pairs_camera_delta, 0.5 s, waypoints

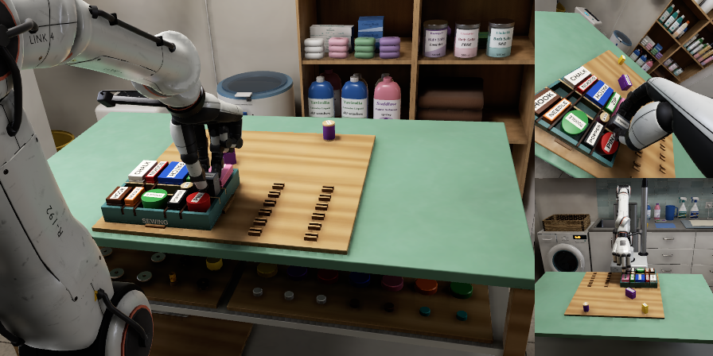R -115 -5 1041, 10 87 49, 20 -50 84, 24, tips 22 44 176, 34 89 178, 9 88 178, -14 60 80, -31 59 73. Base. Camera 559, -8 -88 -47

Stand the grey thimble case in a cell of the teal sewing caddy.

position x=+0 y=-2 z=-1 rotation rx=+0.0 ry=+0.5 rz=+0.3 grip=+6 thumb thumb_x=+0 thumb_y=-4 thumb_z=+0 index index_x=+0 index_y=+3 index_z=+0 middle middle_x=+0 middle_y=+3 middle_z=+0 ring ring_x=+0 ring_y=+0 ring_z=+0 little little_x=+1 little_y=+0 little_z=+0 | base forward=+0 left=+1 turn_left=+0.0
